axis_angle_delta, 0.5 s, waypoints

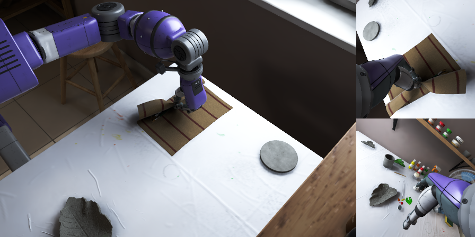R 419 34 1026, 0 0 -100, 100 0 0, 96, tips 15 -12 123, 21 106 124, 4 106 125, -13 107 122. L 358 549 775, -55 -4 -83, -83 -6 56, 0, tips 14 -38 125, 24 -48 125, 8 -50 126, -10 -43 57. Base. Camera 874 123 1552, -48 39 -78, 63 77 0

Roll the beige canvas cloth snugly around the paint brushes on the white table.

left position: 1.5 0.2 1.2; rotation: 0.13 -0.99 0.01 4.7; gripper: 3.3; thumb: 0.1 1.5 -0.1; index: -0.1 -2.2 0.0; middle: -0.2 -2.1 0.0; ring: 0.0 0.3 1.0
base: 0.0 0.0 0.0
